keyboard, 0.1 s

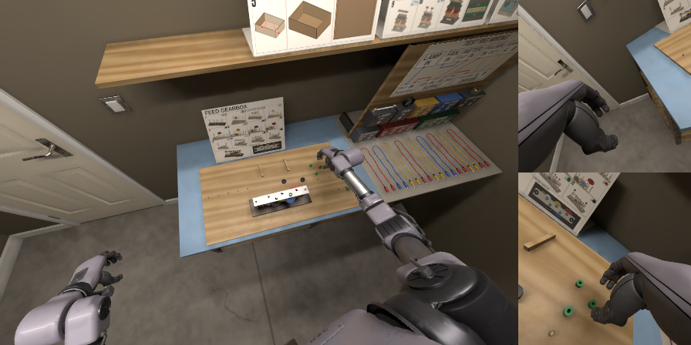R 343 800 489, -1 100 0, -25 0 97, 44, tips 15 17 125, 23 76 125, 5 76 125, -11 40 66, -27 37 59. L -477 665 -10, 0 100 0, 49 0 -87, 44, tips 15 -18 124, 23 -76 126, 5 -76 125, -13 -76 122, -34 -77 109. Base. Head -29 62. Camera 871, 0 88 47, 100 0 0

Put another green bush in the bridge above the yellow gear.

R> f6 x1 thumb 1 2 0
